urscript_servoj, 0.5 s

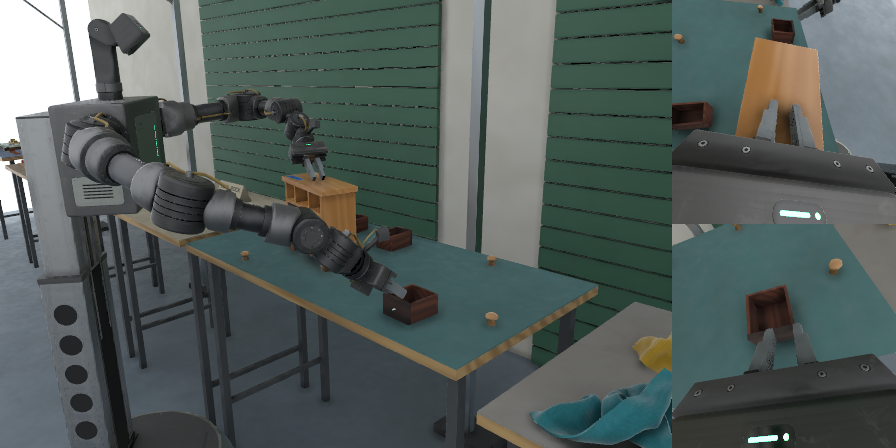R joints 74 51 -93 67 -22 10 -103, 731 -400 88, 66 41 -63, 52 -85 0, 25. L joints 95 43 -95 105 -37 10 -94, 588 103 257, 25 -73 -63, -95 -32 -1, 18. Torso joints 784. Base. Camera 527 -1537 574, 6 96 -27, 100 -8 -3
servoj([1.2835, 0.8982, -1.6190, 1.1742, -0.3868, 0.1810, -1.7935]) # right
rq_move(196) # right
servoj([1.6640, 0.7538, -1.6584, 1.8265, -0.6403, 0.1680, -1.6356]) # left
rq_move(212) # left
set_torso([0.784])
set_base([0.000, 0.000, 0.0000])

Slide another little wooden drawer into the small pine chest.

servoj([1.2921, 0.7992, -1.6414, 0.9821, -0.4040, 0.2788, -1.8319]) # right
servoj([1.6605, 0.7463, -1.6667, 1.8205, -0.6482, 0.1639, -1.6397]) # left
set_base([0.000, 0.000, -0.0001])
